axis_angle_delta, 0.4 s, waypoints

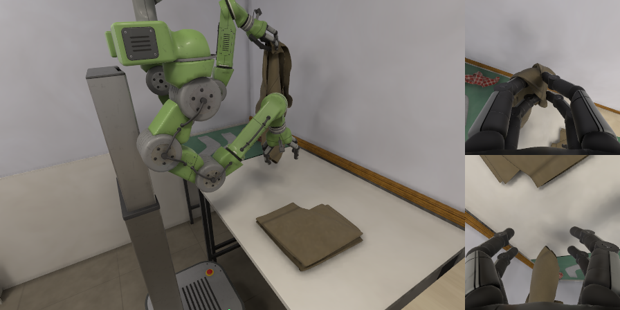R 432 -131 241, 33 23 -91, -85 49 -18, 89, tips 18 -53 147, 18 52 146, -18 52 146, -18 -52 146. L 581 130 636, 84 0 -54, 19 -94 29, 0, tips 19 4 147, 18 -12 147, -18 -5 147, -18 10 148. Base. Camera -119 -820 684, 39 81 -44, 89 -46 -6

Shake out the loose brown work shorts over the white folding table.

right position: 0.0 0.0 0.0; gripper: 9.0; thumb: 0.0 0.0 0.0; index: 0.0 0.0 0.0; middle: 0.0 0.0 0.0; ring: 0.0 0.0 0.0
left position: 0.0 0.0 0.1; rotation: 0.59 -0.80 0.13 0.2; gripper: 0.0; thumb: -0.1 -2.8 -1.8; index: 0.0 4.0 -2.6; middle: 0.0 3.8 -2.7; ring: 0.0 -4.0 -2.8
base: 0.0 0.0 0.0
